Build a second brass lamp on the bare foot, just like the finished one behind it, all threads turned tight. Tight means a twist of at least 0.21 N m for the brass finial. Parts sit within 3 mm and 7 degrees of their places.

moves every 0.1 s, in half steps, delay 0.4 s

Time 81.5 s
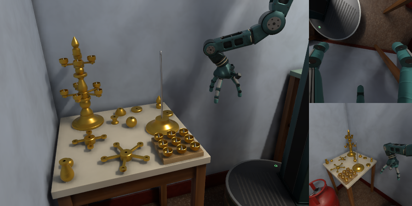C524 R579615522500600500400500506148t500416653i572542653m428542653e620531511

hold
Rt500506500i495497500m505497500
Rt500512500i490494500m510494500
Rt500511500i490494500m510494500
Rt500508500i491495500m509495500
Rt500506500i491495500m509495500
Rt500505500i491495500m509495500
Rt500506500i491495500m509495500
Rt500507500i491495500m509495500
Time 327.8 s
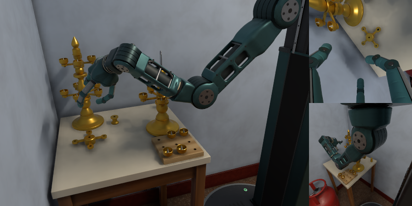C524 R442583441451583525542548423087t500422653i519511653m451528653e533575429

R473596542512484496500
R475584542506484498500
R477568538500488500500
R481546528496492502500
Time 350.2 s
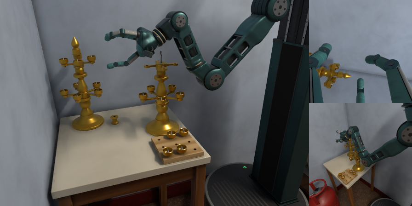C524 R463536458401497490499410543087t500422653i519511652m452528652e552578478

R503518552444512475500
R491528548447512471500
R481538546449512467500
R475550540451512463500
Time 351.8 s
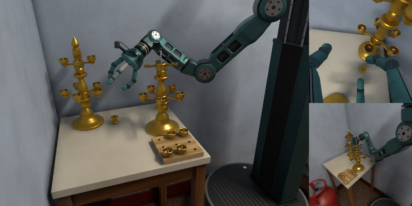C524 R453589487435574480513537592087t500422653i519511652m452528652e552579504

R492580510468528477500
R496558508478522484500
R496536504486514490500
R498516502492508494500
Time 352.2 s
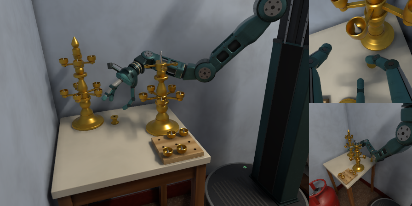C524 R450609490446579470538554575087t500422653i519511652m452528652e552579506

hold
hold
Ri509505500m510494500
Rm512493501
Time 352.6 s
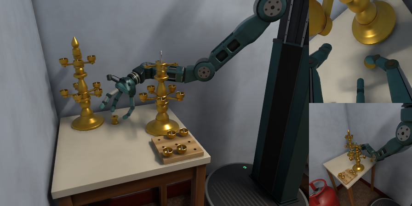C524 R450618491450580466551559563087t500422653i519511652m452528652e552578506

Ri509505500m511494501
Ri510506500m510494501
Ri510506500m511494500
Rm511494499
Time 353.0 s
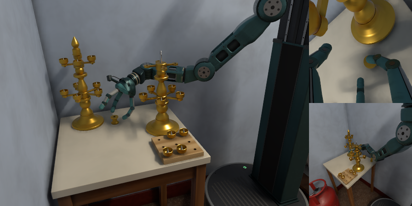C524 R450618491450580466551558563086t500422653i526515652m461523653e552578506

Rm508495499
hold
hold
R498514500
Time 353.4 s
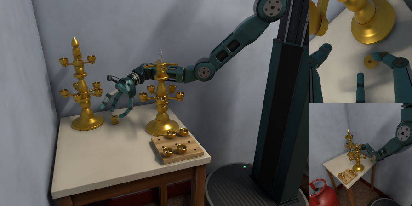C524 R450618491450580467551558563084t500422653i536521653m473516653e552578506

R498528502500500502500
R498540502
R498542502
R498534500
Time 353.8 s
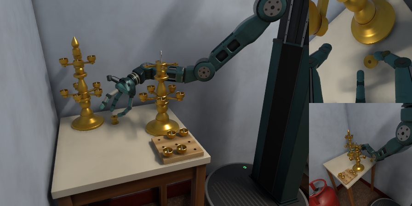C524 R450620491450580467551558563083t500422653i537521653m476514652e552578506

R500522500
R500510500
hold
R500500500
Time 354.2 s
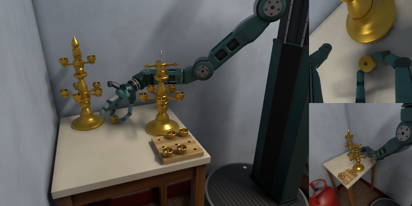C524 R449627491449579466551559563083t500422653i537521653m476514652e550576507

hold
Ri492495500m508495500
Rm507496501
Rm508495500
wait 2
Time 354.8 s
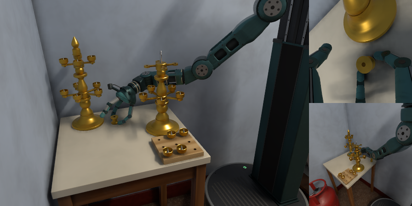C524 R449628491449579467551559563082t500422653i537521653m476514652e550576507

hold
hold
hold
hold
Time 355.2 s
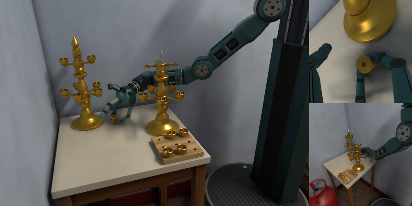C524 R449628491449579467551559563069t500422653i529517653m486508653e550576507

hold
Ri492495500m507496500
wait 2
Ri494497499m505497499
Ri491495498m507496498
Ri489493497m509495496
Ri487493496m510494495
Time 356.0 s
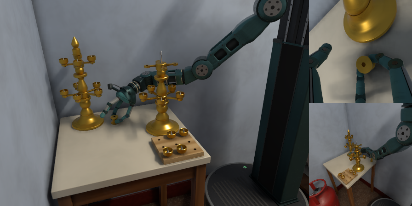C524 R449628491449579467551559563062t500422653i524514653m490506653e550576507

Ri486492494m511494493
Ri485492494
hold
hold
